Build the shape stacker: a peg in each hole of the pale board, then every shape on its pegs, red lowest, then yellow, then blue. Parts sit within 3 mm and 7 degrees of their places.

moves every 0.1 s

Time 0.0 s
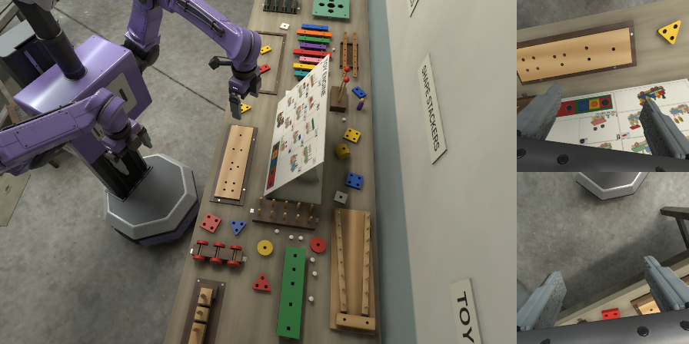C560 R410692370500600500549500587094e341635322 L489680411500600500549500587094e425621466

hold
L500490501
L500475502
L502457507
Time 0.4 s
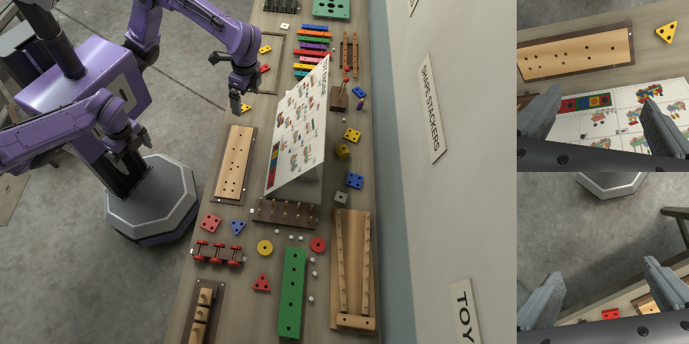C560 R410692370500600500549500587094e341635322 L490675412500600500549500587094e425621466

L504444516
L513441528
L523447540
L529461549
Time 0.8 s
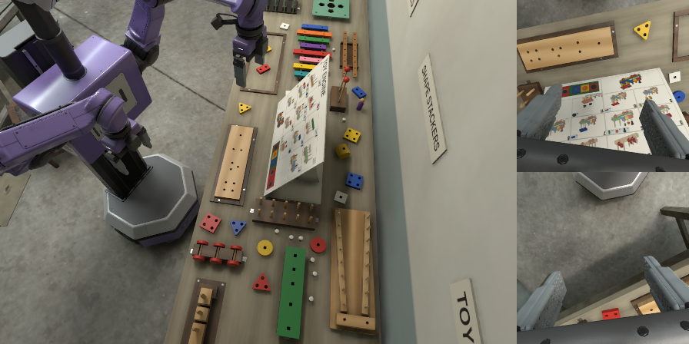C560 R409692370500600500549500587094e341635322 L493656420500600499549501587094e428622468

L530475554
L524495549
L516516539
L509530525
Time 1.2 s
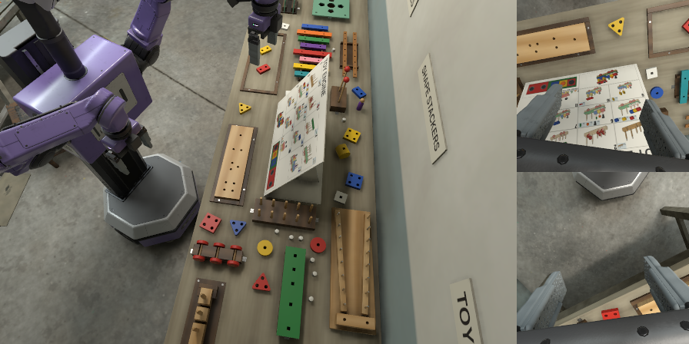C560 R410692370500600500549500587094e341635322 L503654440500600499549501587094e432623476

L505534514
L502527505
hold
L499504500
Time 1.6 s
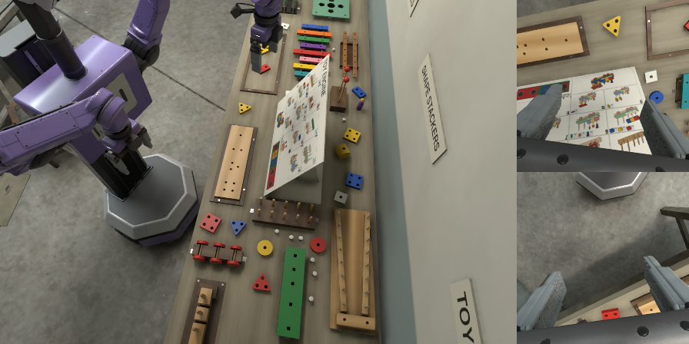C560 R410692370500600500549500587094e341635322 L504663442500600500549500587094e431622480

hold
hold
hold
B505500500
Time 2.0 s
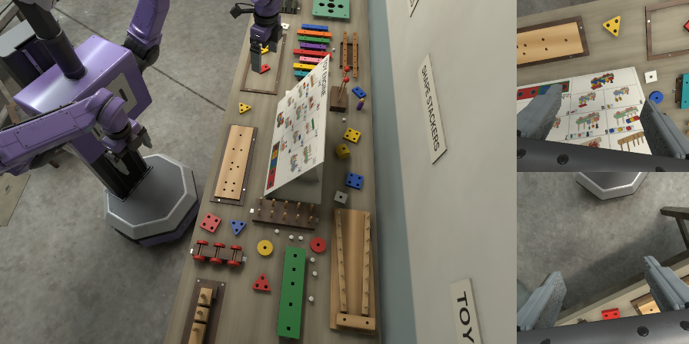C560 R410692370500600500549500587094e341635322 L504663442500600500549500587094e430622480

B516500500
B532500500
B546500499
B555500499
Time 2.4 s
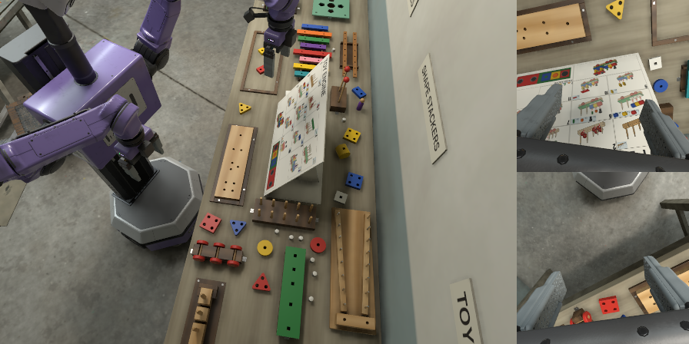C560 R422692363500600500549500587094e351635316 L516662435500600499549500587094e441622474

B557500499
B553500499
L498498501 B544500499
B531500500
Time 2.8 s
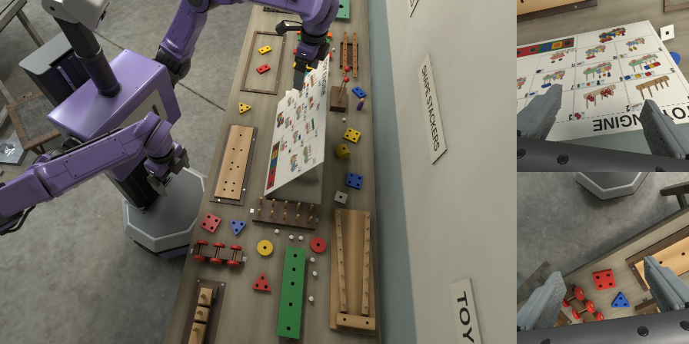C560 R441692352500600500549500587094e370635306 L536663423500600500549500587094e460622463

B515500500
B504500507
B499500521
L498498503 B500500539
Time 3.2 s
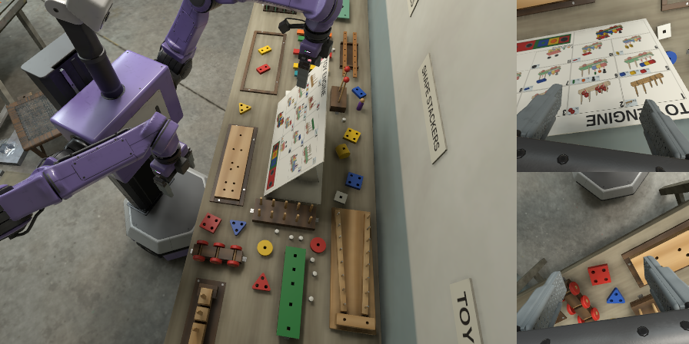C560 R444692354500600500546500589094e376635303 L536662428500600500546500589094e463622463

R502500501 B501500554
L503502502 B502500564
B501500569
B501500568
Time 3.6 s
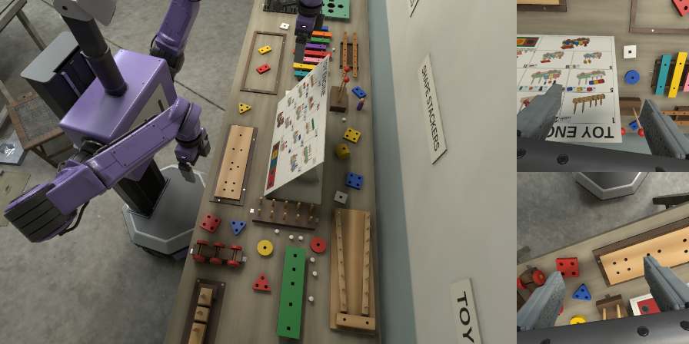C560 R457692367500600500528500596094e397634304 L533663458500600500528500596094e454622477

R498499501 B501500563
B501500553
B501500538
B501500521
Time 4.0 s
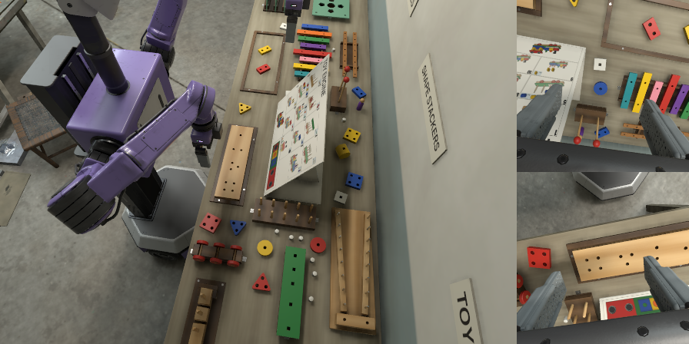C560 R463692377500600500515500599094e415634308 L526663477500600499515501599094e444622487

R499500498 L500499498
L500499497
hold
hold
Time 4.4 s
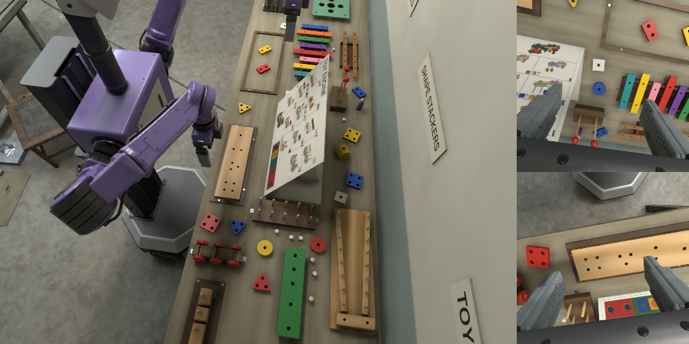C560 R463692377500600500514500599094e417634308 L526662478500600500514500599094e443622488

hold
hold
hold
hold
R503501497500493500460
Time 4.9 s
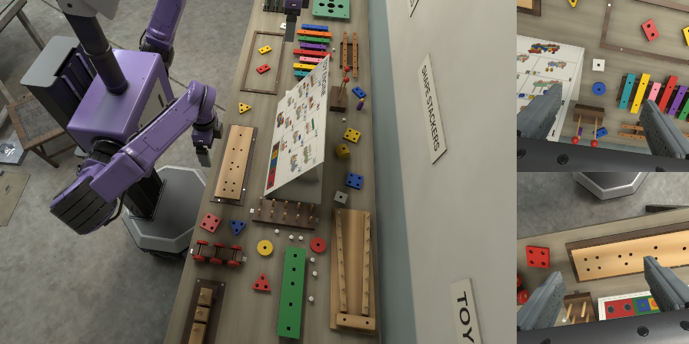C560 R463692378500600500514500599094e416634308 L526662478500600500514500599094e444622488

R509504492500485500460
R523510481500480500460
R537516472500478500460e517524487
R549521467500478500500e523528489
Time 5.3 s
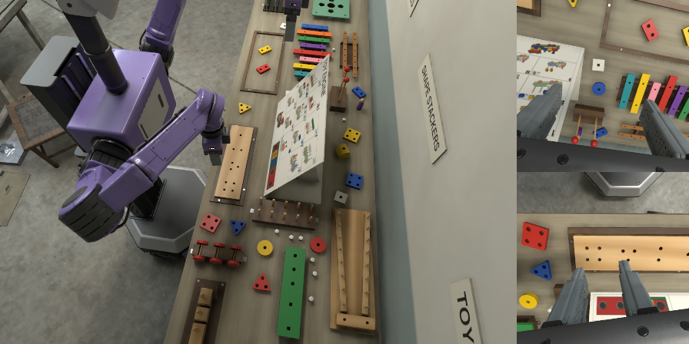C560 R469694373500600500496500600039e420640305 L526662478500600500514500599094e444622488

R555522468500478500500e526528493
R557521470500477500500e527526498
R556520470500476499500e526525500
R548520469499476499500e520523499
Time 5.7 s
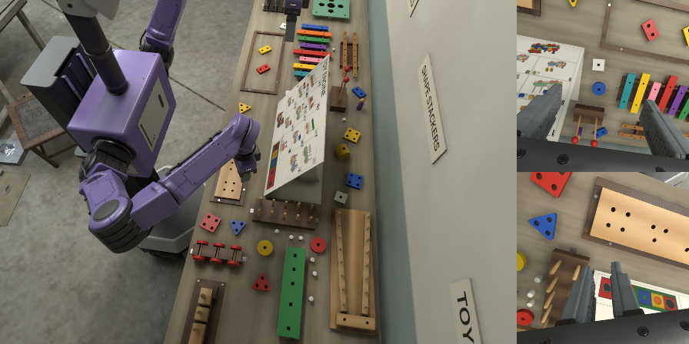C560 R491703360499600501463499593022e430650303 L526662478500600500514500599094e443622488

R538521468499479499500e514523496
R523522477500484499500
R512521487500489499500
R504515496500494499500
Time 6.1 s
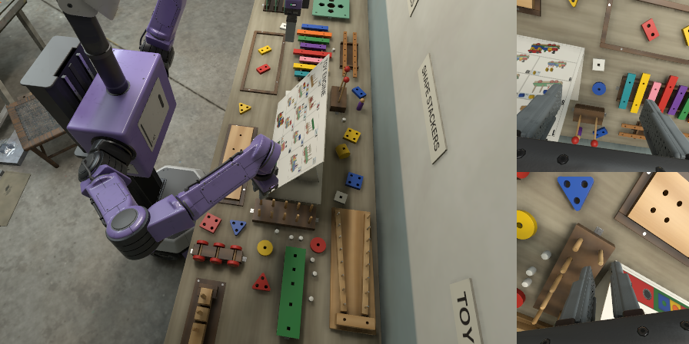C560 R502711351499600500443499582022e434657302 L526662478500600500514500599094e443622488

hold
hold
hold
R500506500
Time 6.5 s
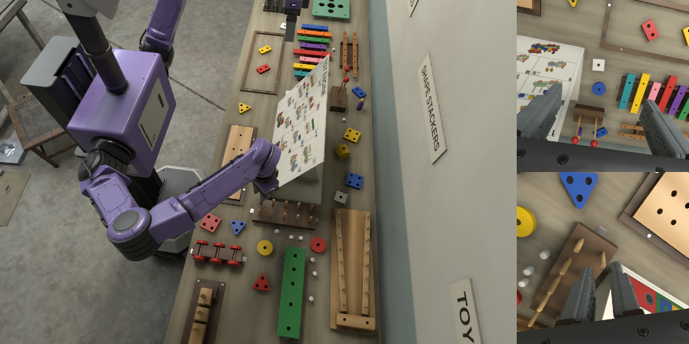C560 R502713351500600500441500581022e434658302 L526662478500600500514500599094e444622488

R500514500
R500521500
R500522500
R500519500
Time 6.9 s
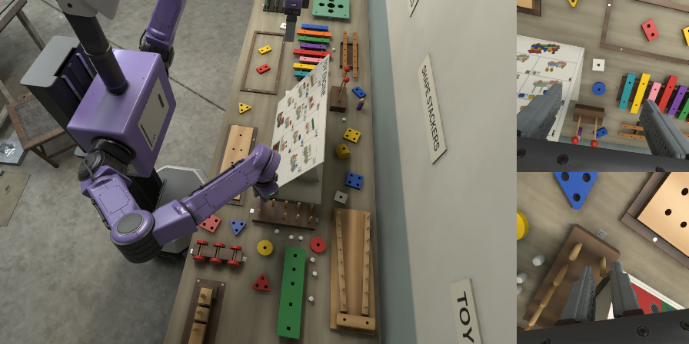C560 R502719351500600500442500581022e435660301 L526662478500600500514500599094e444622488

R499514500
R500508500
hold
R500500500
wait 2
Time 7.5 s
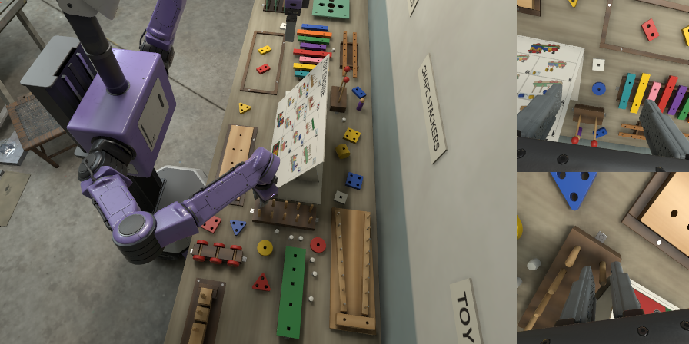C560 R502723351500600500441500581022e435662301 L526662478500600500514500599094e444622488

R500500500500500500478
hold
hold
hold
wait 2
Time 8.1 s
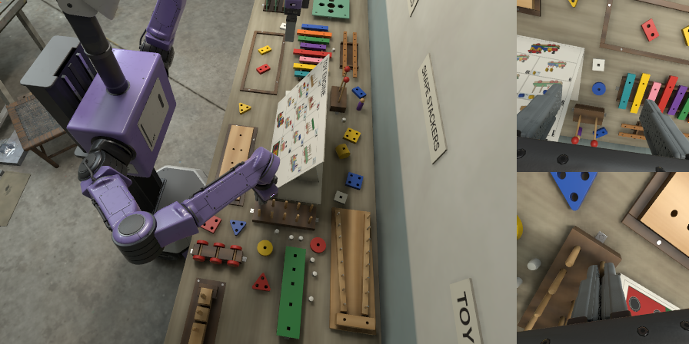C560 R502723351500600500441500581007e435661301 L526662478500600500514500599094e444622488

R500482501500499500500e499496501
R499465504500497500500e498489504
R497453516500493500500e501482510
R493457531500488500500e506479516
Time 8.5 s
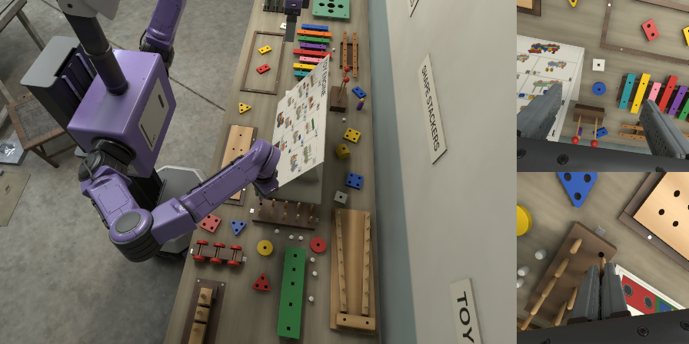C560 R502715352500600500440500580007e435658302 L526662478500600500514500599094e444622488

R490468550500484500500e513481523
R488481562500482500500e519484529
R485492569500481500500e522489532
R483497570500480500500e523491534
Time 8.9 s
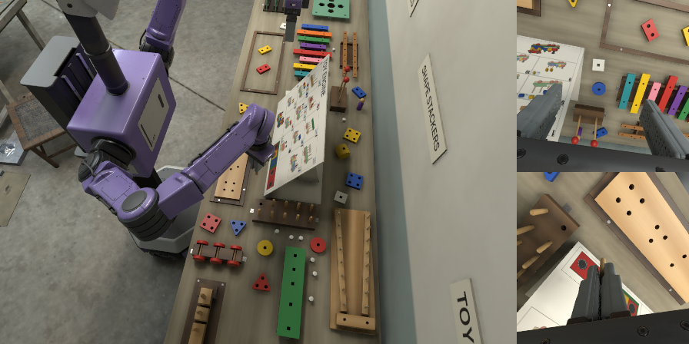C560 R497704374500600500423500564007e441652312 L526662478500600500514500599094e444622488

R480501569500478500500e522495535
R478504568501476500500e522497537
R477509567501476500500e522502539
R479513565501477500500e522505541
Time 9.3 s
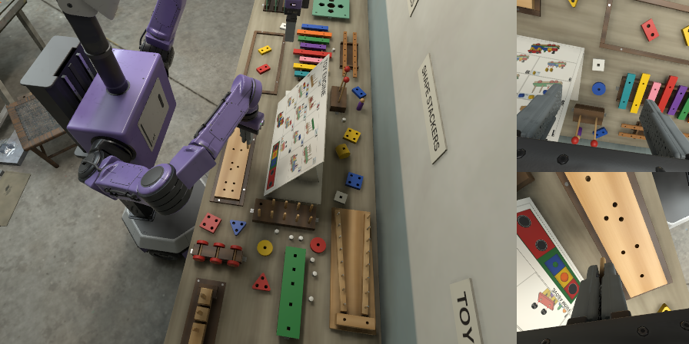C560 R490705399500600499408500538007e449650326 L526662478500600500514500599094e444622488

R482520560501480500500e521510540
R486524551501483500500e519513536
R490525534501488500500e514514524
R495523518e509513512
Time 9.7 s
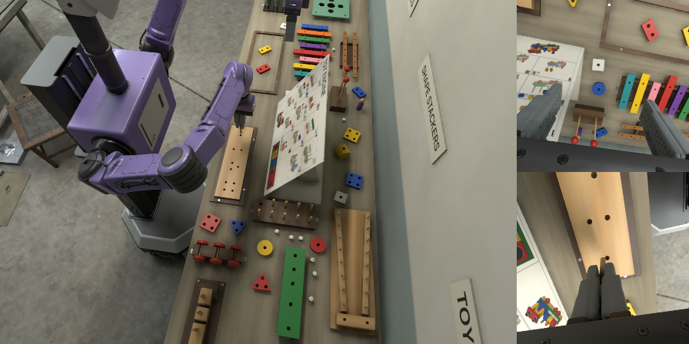C560 R484713419500600499401500516007e456654340 L526662478500600500514500599094e444622488

R498515506501498500500
R500507501
hold
hold
hold
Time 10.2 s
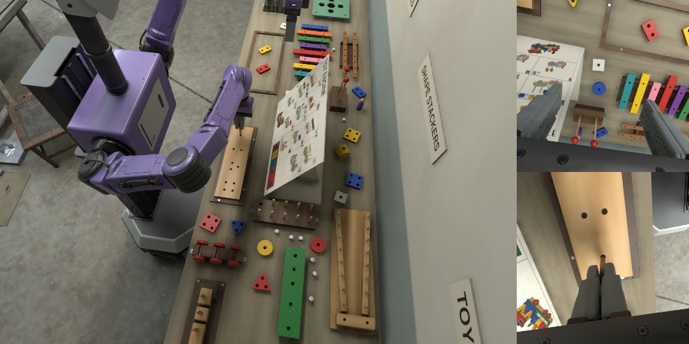C560 R483717420500600500401500515007e457656341 L526662478500600500514500599094e444622488

R500502500
R500504500
R500506500
R500506500
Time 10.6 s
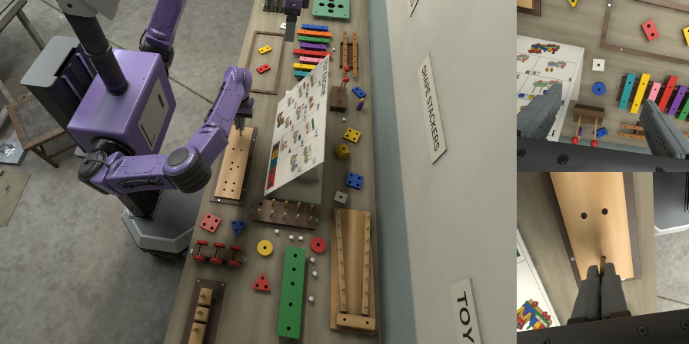C560 R483718420500600500401500515007e457657341 L526662478500600500514500599094e444622488

R500506500
R500506500
R500507500
R500510500
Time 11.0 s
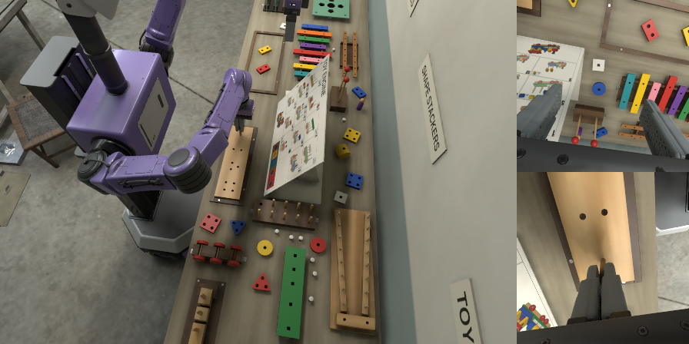C560 R483721420500600500401500515007e458657341 L526662478500600500514500599094e444622488

R500508500
R500507500
R499505500
hold
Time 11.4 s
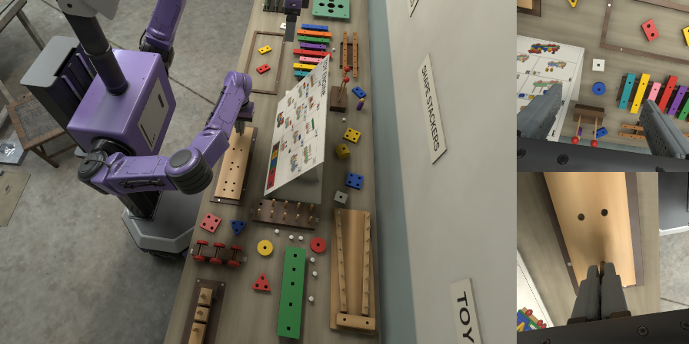C560 R483723420500600500401500515007e458659341 L526662478500600500514500599094e444622488

R500502500
hold
hold
R500500500
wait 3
R500500500500500500515
hold
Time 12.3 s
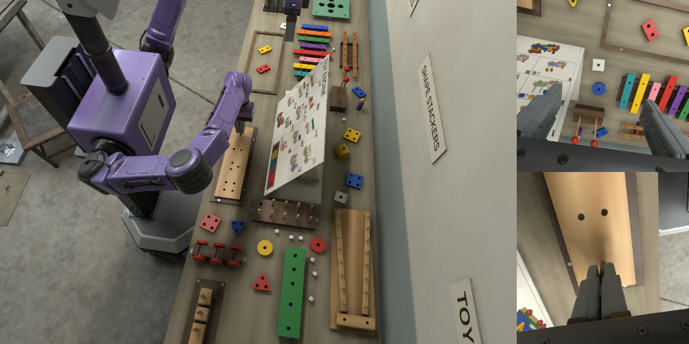C560 R483723420500600500401500515014e458658341 L526662478500600500514500599094e444622488

hold
hold
hold
hold
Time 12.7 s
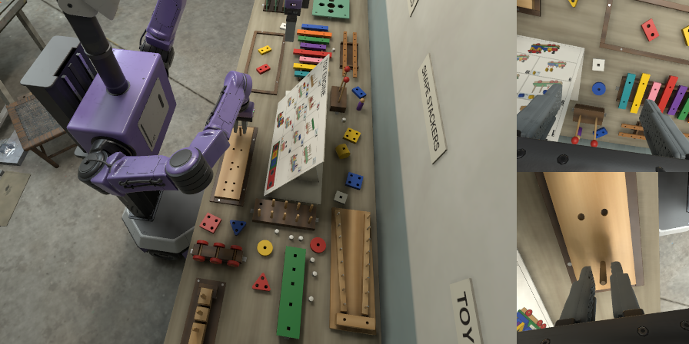C560 R483723420500600500401500515022e458658341 L526662478500600500514500599094e444622488

R501486495
R502473488
R505465470501500500500e487487473
R507468452e483492458
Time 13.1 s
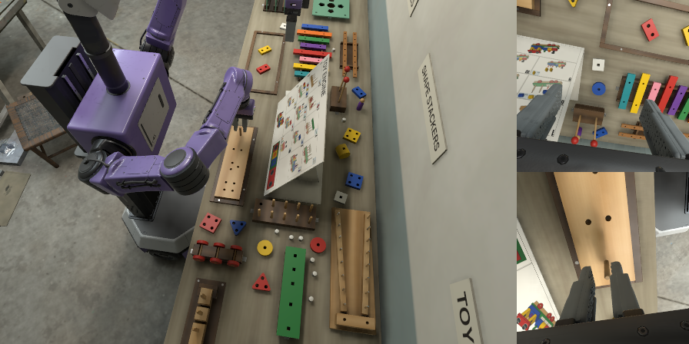C560 R484715416500600500401500514022e456655337 L526662478500600499514501599094e444622488

R510474438502501500500e479498448
R512480431e475502447
R513484429501500500500e473506449
R513486429501500500500e471508453
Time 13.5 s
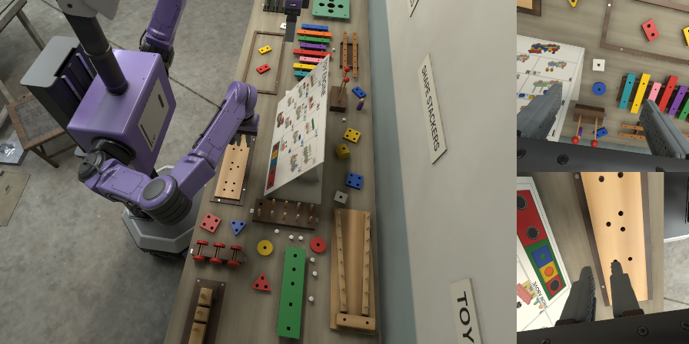C560 R488707392500600503401500515022e447655317 L526662478500600500514500599094e444622488

R514486429e471509458
R517487429501501500500e473511464
R524490432503501499500e477513471
R531496438506500499500e484519477
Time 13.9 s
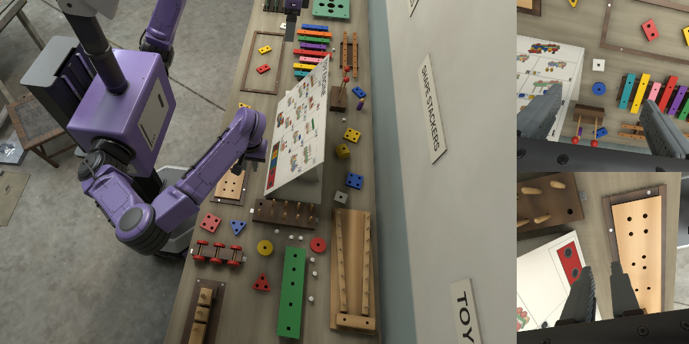C560 R493702369501600505401500516022e437659303 L526662478500600500514500599094e444622488

R538510450508500499500
R541524464510500499500
R535539478508501498500
R524548488506501498500
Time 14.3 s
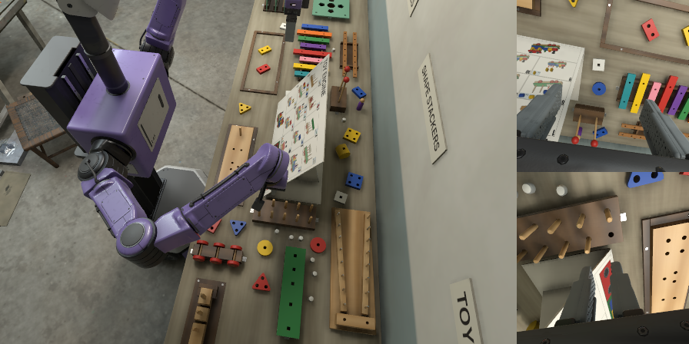C560 R509709351502598518401499516022e436668299 L526662478500600500514500599094e443622488

R513546495e503525496
R505536498
R502521500
hold
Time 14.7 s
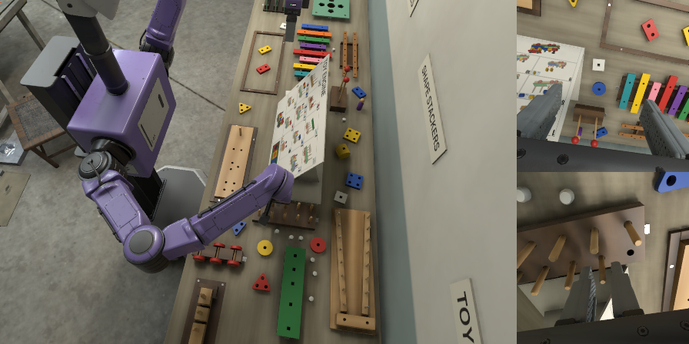C560 R512722350503598520401500516022e437675298 L526662478500600500514500599094e444622488

hold
hold
hold
R500500500501500500478
hold
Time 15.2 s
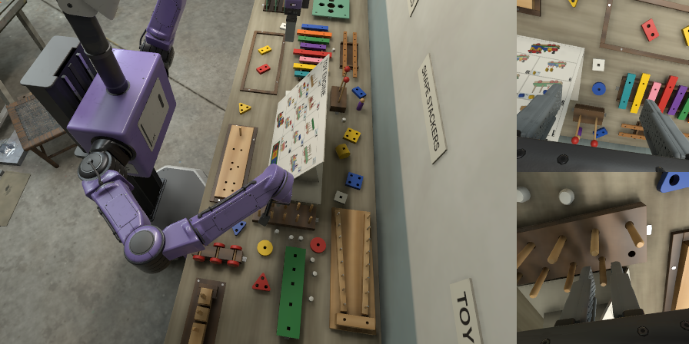C560 R512723350503598520401500516018e437675298 L526662478500600500514500599094e444622488

hold
hold
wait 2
R499483501
R497466503
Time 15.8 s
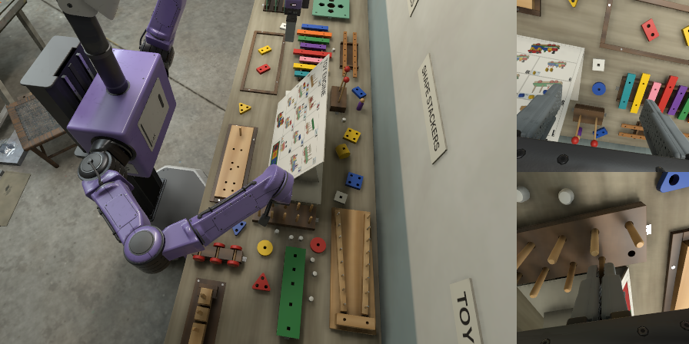C560 R512722350503598521401500516007e437675298 L526662478500600500514500599094e444622488

R492453510
R484455520499502500500e498479504
R474465534499503500500e497482503
R466477545500505500500e497484503
